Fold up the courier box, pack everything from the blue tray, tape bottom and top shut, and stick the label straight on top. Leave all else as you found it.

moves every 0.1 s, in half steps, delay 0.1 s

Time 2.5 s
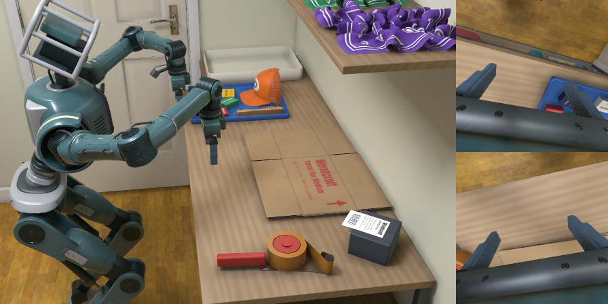C532 R483720596500600500485500599110e439677536 L451727696501600501484499599110e405683754

hold
R500496500 L500498500
R500488500e500488500 L500488500e500488500
R500476500e500476500 L500476500e500476500
R500466500e500464500 L500464500e500464500
R500458500e500458500 L500458500e500458500
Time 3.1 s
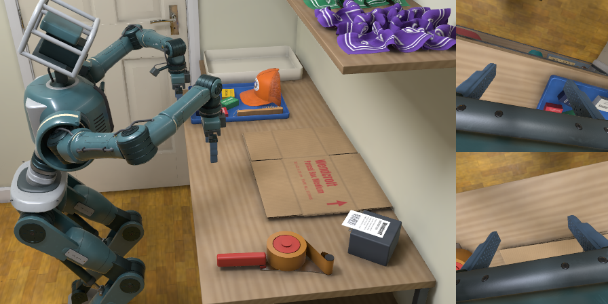C532 R483717596500600500485500599110e439675536 L451724696501600501484499599110e405680754

R500448500e500452502 L500448500e500452500
R500448500e500454502 L500448500e500454500
R500454500e500458500 L500454500e500456500
R500458500e500458500 L500458500e500458500
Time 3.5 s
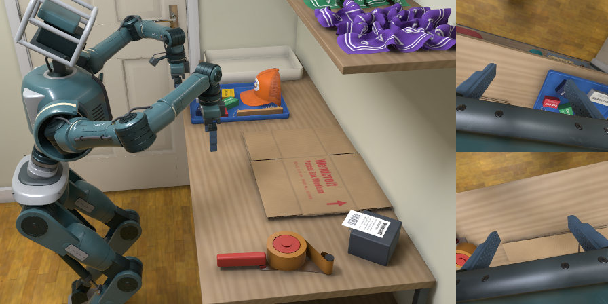C532 R483707596500600500485500599110e439665536 L451714696501600501484499599110e405671754

R500458500e500458500 L500458500e500458500
R500458500e500458500 L500460500e500460500
R500458500e500458500 L500458500e500458500
R500458500e500458500 L500456500e500458500
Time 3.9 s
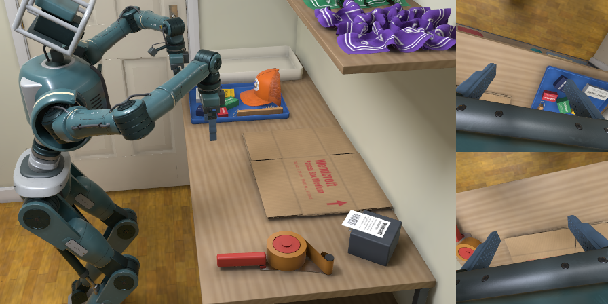C532 R483697596500600500485500599110e439654536 L451704696501600501484499599110e405660754

R500460500e500458500 L500458500e500458500
R500458500e500458500 L500460500e500458500
R500458500e500458500 L500460500e500458500
R500458500e500458500 L500458500e500458500
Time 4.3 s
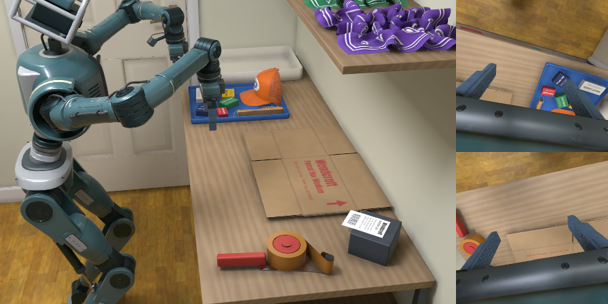C532 R483688596500600500485500599110e439645536 L451695696501600501484499599110e405651754

R500460500e500460500 L500460500e500458500
R500460500e500460500 L500460500e500460500
R500462500e500460500 L500462500e500460500
R500460500e500460500 L500460500e500460500
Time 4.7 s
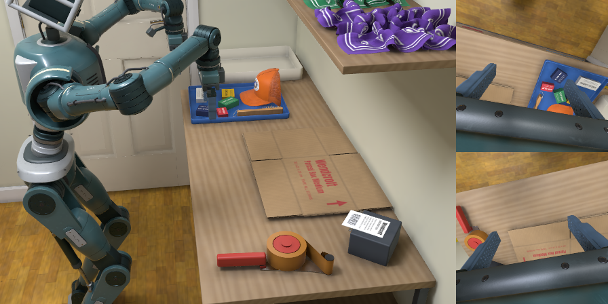C532 R483680596500600500485500599110e439637536 L451687696501600501484499599110e405643754

R500462500e500460500 L500460500e500460500
R500468500e500462498 L500466500e500464502
R500478500e500470498 L500478500e500470502
hold
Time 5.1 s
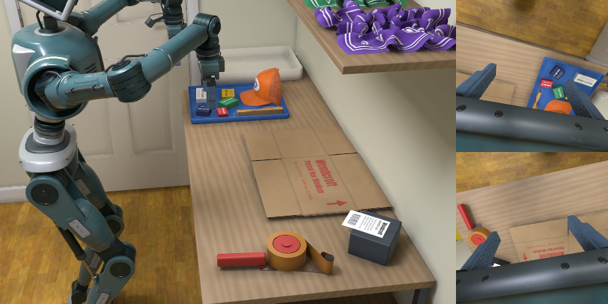C532 R483673596500600500485500599110e439631536 L451680696501600501484499599110e405637754

hold
hold
R500496500
hold
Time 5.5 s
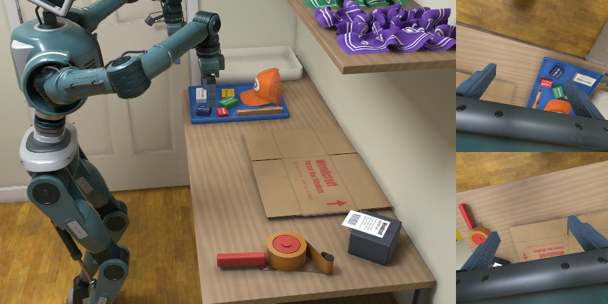C532 R483672596500600500485500599110e439629536 L451679696501600501484499599110e405635754

hold
R500500502502500500500
R497502508506504503500
R494502518512508503500
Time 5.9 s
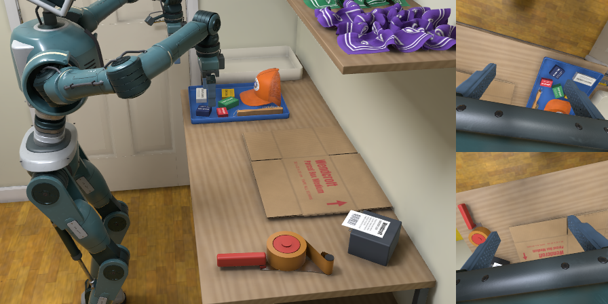C532 R483672596500600501485499599110e439629536 L451679696501600501484499599110e405635754

R493504527518512506500
R490502537523518508500e499504494
R487500547531524513500e497506492
R484494555536528518500e495508489
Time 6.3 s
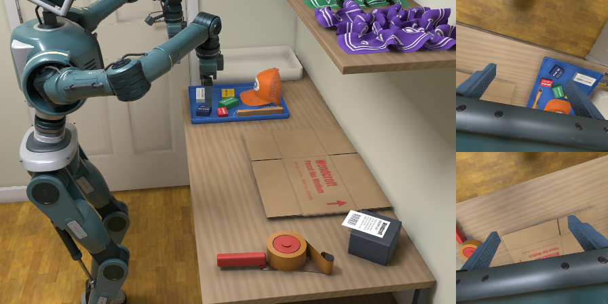C532 R482673603496599515496485599110e439630535 L451679696501600501484499599110e405635754

R484488563542534522500e495516487
R485478567548540527500e495518485
R487468571553546535500e494520483
R493452572556552544500e492522481
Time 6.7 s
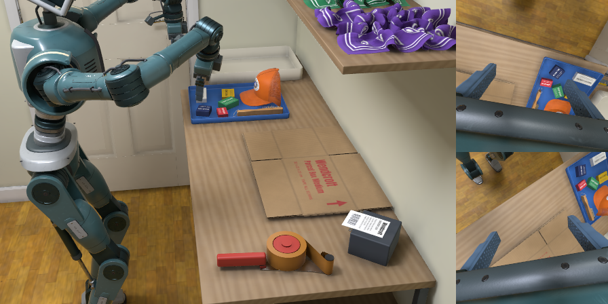C532 R478670616487588547526458587110e438633533 L451679696501600501484499599110e405635754

R501438568557558552500e492524481
R512422560558560560500e490522481
R527412547561562568500e486520479
R545402531564564579500
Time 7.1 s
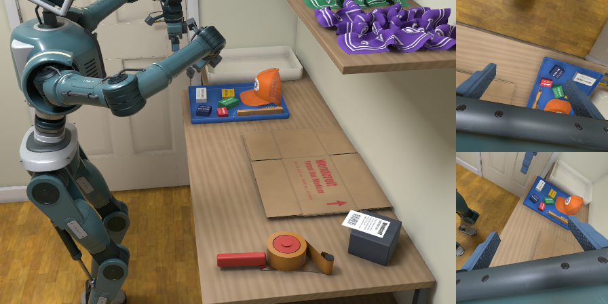C532 R479656630487555583575450544110e436637529 L451679696501600501484499599110e405634754

R563400510567566589500
R580404486570564600500
R596414461572562606500
R611432435575558612500
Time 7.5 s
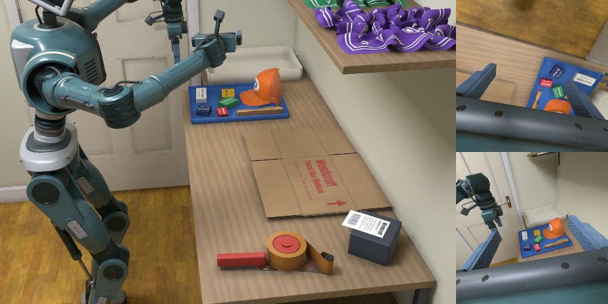C532 R493636630511507599599505488110e433643525 L451679696501600501484499599110e405634754

R619456411579556616500
R624488390583554619500
R617520375584554621500
R604554366588552621500
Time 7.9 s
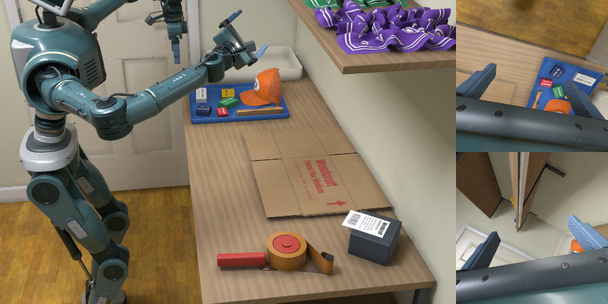C532 R521630607562484577540591487110e428649519 L451679696501600501484499599110e405634754

R584584362589552617500
R564614360587556615500
R540634361581558611500e476520481
R514644365572560602500e478524482
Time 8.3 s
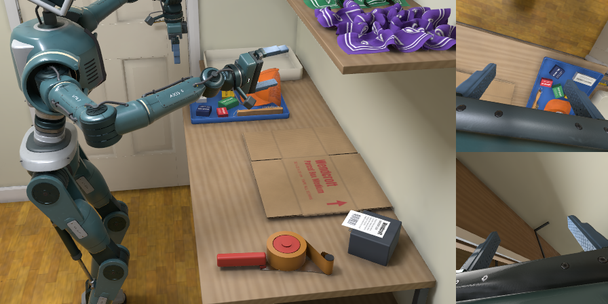C532 R535652579590513541467582547110e422652515 L451679696501600501484499599110e405635754

R491644368559560592500e476518483
R471636372546558583500e475512487
R453626383534554578500e477510488
R436614397529548573500e481510490
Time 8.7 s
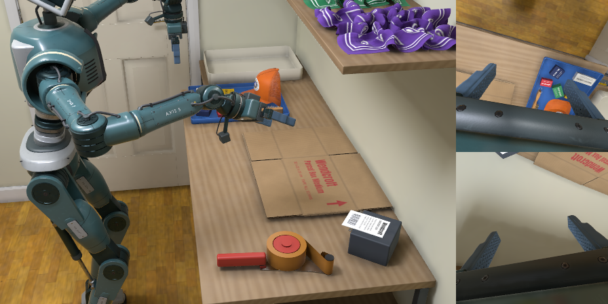C532 R531677555583552519458537583110e418654512 L451678696501600501484500599110e405635754

R424600412525542569500e479508490
R415586427524536565500e483510492
R411570443522532560500
R412556457520528556500
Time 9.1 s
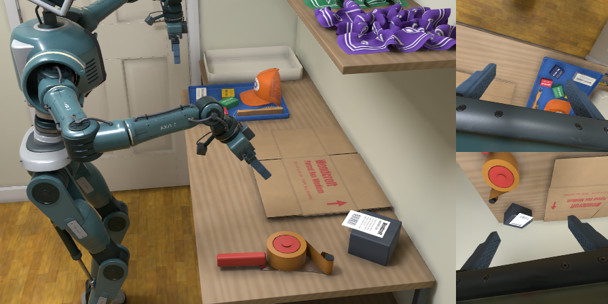C532 R513699536550586511478500597110e413657510 L451679696501600501484499599110e405635754

R415540467519524550500
R420530476520520546500
R428520481516518540500
R437512488515514536500
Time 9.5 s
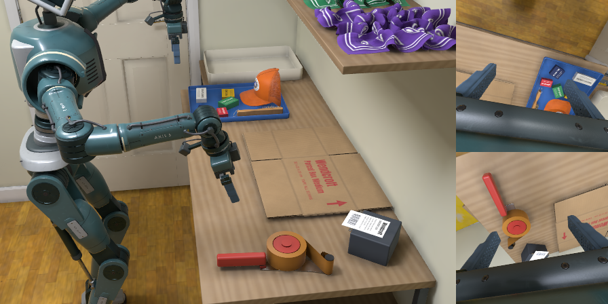C532 R498705531524596517495484598110e410656509 L451679696501600501484499599110e405635754

R445506490511510529500
R456504494510508523500
R466502495508506519500
R478500496505504513500
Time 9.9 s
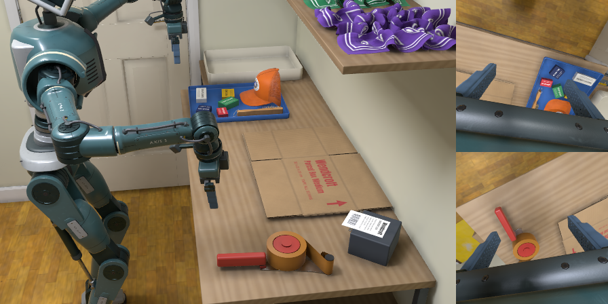C532 R487706529506597524506476597110e408656508 L451679696501600501484499599110e405635754

R488500499503502506500
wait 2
R500500500
L500500498
L499502494496498502500
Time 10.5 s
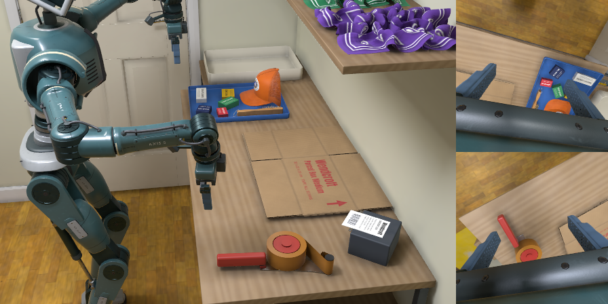C532 R484706529502597526509474596110e408656507 L451679696501600501484499599110e405634754

L495504485491496505500
L494506475485494507500
L492508463479492510500
L489508453475488514500
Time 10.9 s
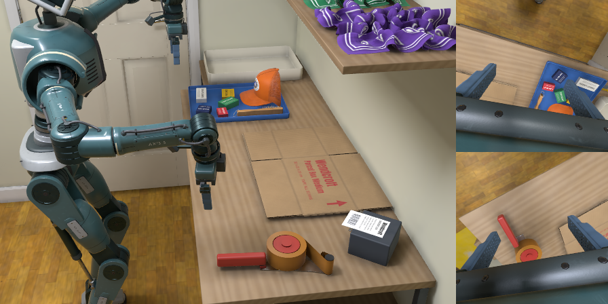C532 R484706529503597526509474596110e408656507 L450680692497600493481506598110e406636754

L488506442468484519500e506512499
L487502432464478522500e506512499
L485496424459474526500e506518501
L488488418455470532500e508526501
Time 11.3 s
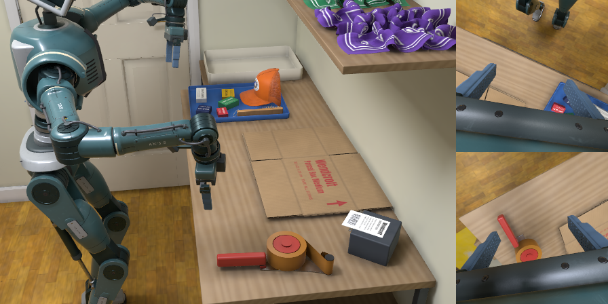C532 R484706529503597526509474596110e408656507 L448681681488595472469523592110e407638754

Re502508500 L494478417450466537500e508528501
L500466416447462543500e508530499
L510454417447456549500e506532501
L524444422446452557500e508534497
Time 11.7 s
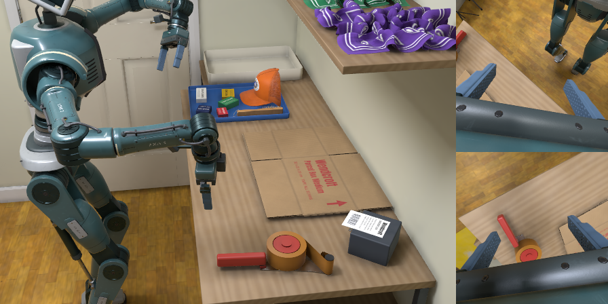C532 R484707529502597526509474596110e408657508 L446676664477575438441540570110e409644753

L543438432443448563500e506540499
L562436446445444571500e506546499
L582436464444442579500e504542498
L602446482445440587500e502544498
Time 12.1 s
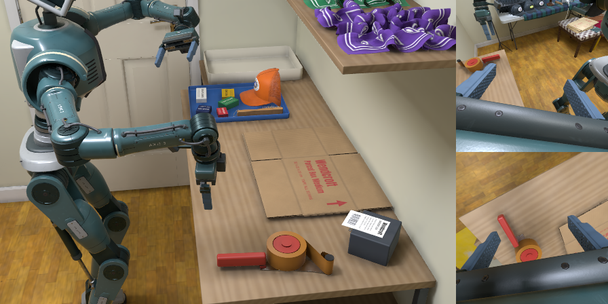C532 R485706529503597526509474596110e408657508 L457662648485527405404519521110e411654752

Re502500500 L620464502446440593500e502548496
L634486523446440599500e501552494
L640516546445440605500e496550496
L641552562445442611500e494550495
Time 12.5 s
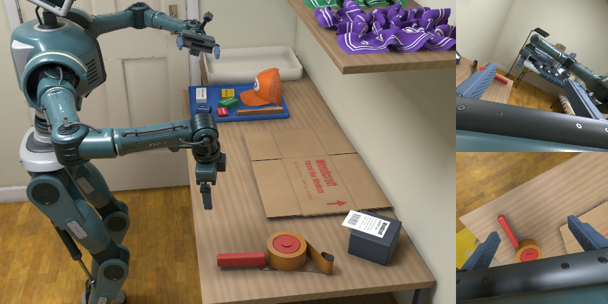C532 R485706529503597526509474596110e408657507 L482656650523490403413453484110e412663751

L631588573446444613500e495550493
L617620580448446615500e493550493
L600634584453444612500e495546491
L592616586464444597500
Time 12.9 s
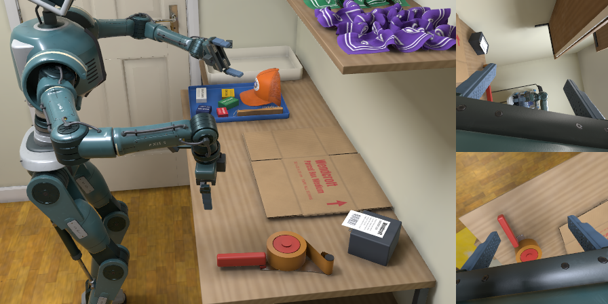C532 R484706529503597526509474596110e408657507 L509676665567495426484402492110e411673750

L583580579478448578500e516510481
L567550569487456567500e522496480
L547542555492464563500e524492478
L526536543492470561500e526486479
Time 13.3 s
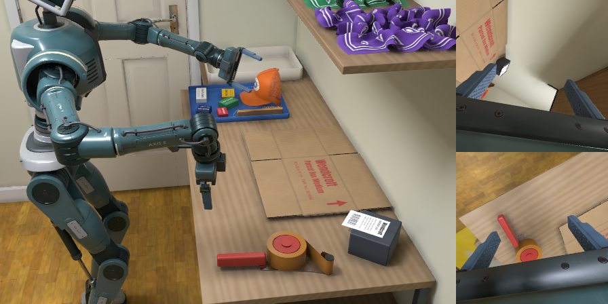C532 R485706529503597526509474596110e408657507 L523691680583524449534406511110e414673747

L507534531490476561500e526484479
L490532519490484561500e522484480
L475532510492490558500e520486482
L463532506497496554500
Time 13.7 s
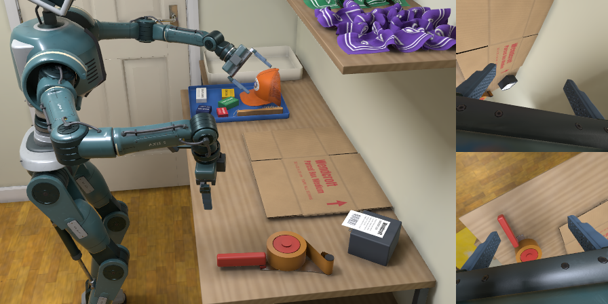C532 R484706529503597526509474596110e408657507 L525699687570559460571435527110e420670742

L455528504499500550500
L454520501497504548500
L452514497498508544500
L452506495496510538500
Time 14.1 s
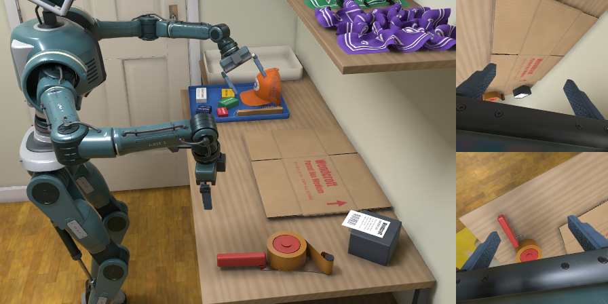C532 R484706529503597526509474596110e408657507 L516704687545579459589464528110e423667739

L452498493497510534500
L456496494495508530500
L463492492495508526500
L468492495496508522500
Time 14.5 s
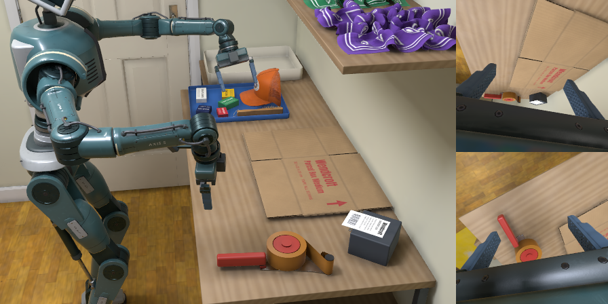C532 R484706529503597526509474596110e408657508 L507704686524586454596485523110e424666737

L474490495496508518500
L480494496497506514500
L486496497499504508500
L492498499500502504500
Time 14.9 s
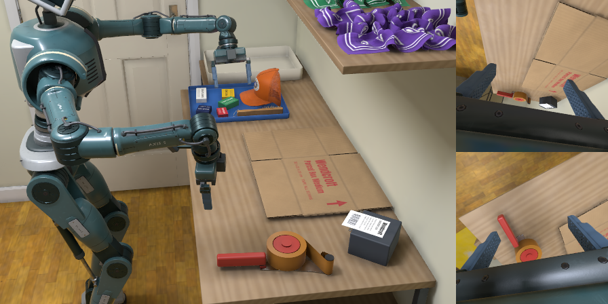C532 R484706529503597526509474596110e408657508 L501702685510587451598499518110e425665736

hold
hold
hold
B503499503
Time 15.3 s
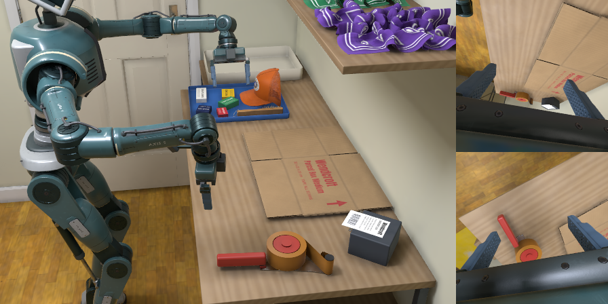C532 R484706529503597526509474596110e408657508 L501702685509587451599500517110e425664736

B513495516
B528490534
B541486549
B546485555
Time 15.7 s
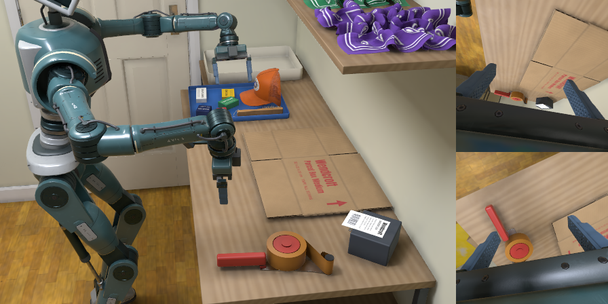C532 R498706535501597526502474596110e419657509 L504701692512587452597500524110e426664738

B542486550
B530489536
B513495517
hold
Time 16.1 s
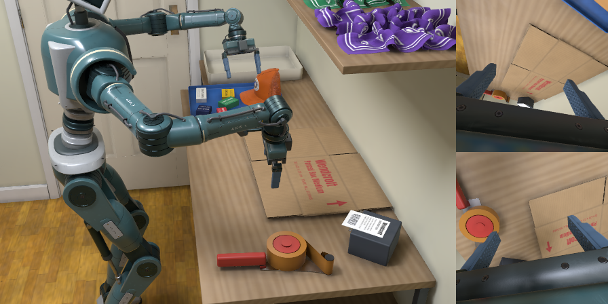C532 R527707552497597526490474596110e454657516 L513702708518587453593500536110e429664744

hold
hold
hold
hold
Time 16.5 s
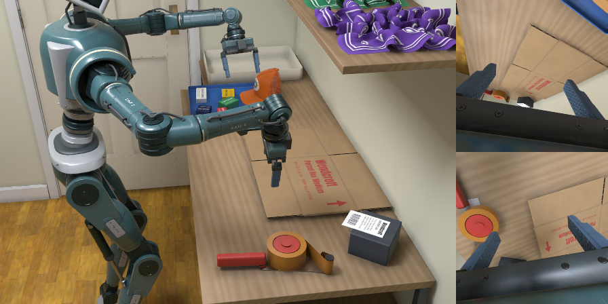C532 R526706552498597526490474596110e454657516 L512702708518587453593500536110e428664744

hold
E498500
E481502
E452505
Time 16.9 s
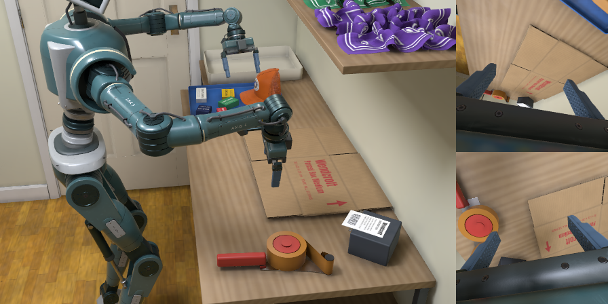C532 R526706552498597526490474596110e454657516 L512702708518587453593500536110e428664744

E423508
E408509
E416508
E443506
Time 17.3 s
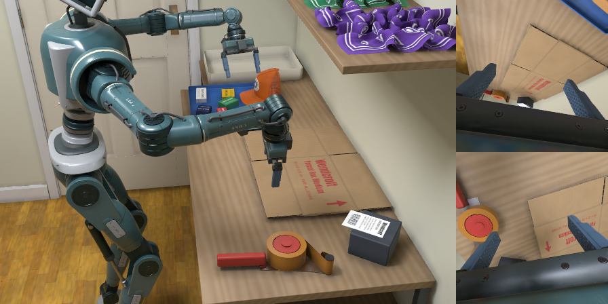C532 R526706552498597526490474596110e455657516 L512702708518587453593500536110e428664744

hold
hold
hold
hold
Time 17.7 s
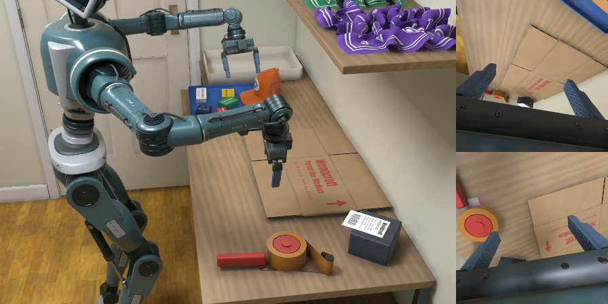C532 R526706552498597526490474596110e455657516 L512702708518587453593500536110e428664744

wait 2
R520530523 L502542488507496503478
R542562546498500500500 L504582477513490508500
R552580558 L505606469518488509500
R552576556496500499500 L505602471517488507500
